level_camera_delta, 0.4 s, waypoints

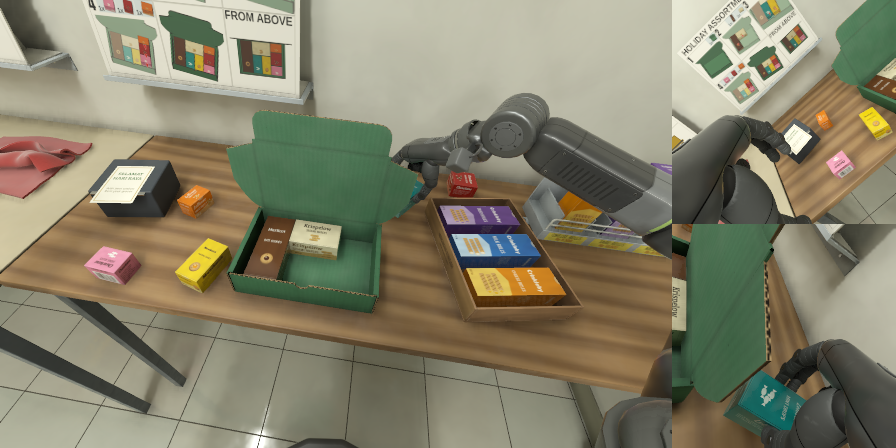R 165 370 447, -6 100 6, -70 -9 71, 41, tips 15 19 124, 24 75 125, 6 75 125, -10 42 56, -22 41 51. L -439 143 116, 7 98 20, -31 21 -93, 64, tips 15 -7 124, 24 -87 126, 7 -87 126, -10 -40 66, -21 -39 60. Base. Head -22 39. Camera 467, 4 73 68, 100 -6 0

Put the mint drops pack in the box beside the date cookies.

R559455438505477507485t501514498i499493499m500493498r500500500l500500500 L501499499500500500501t500500500i500499500m500499500r500500500l500500500
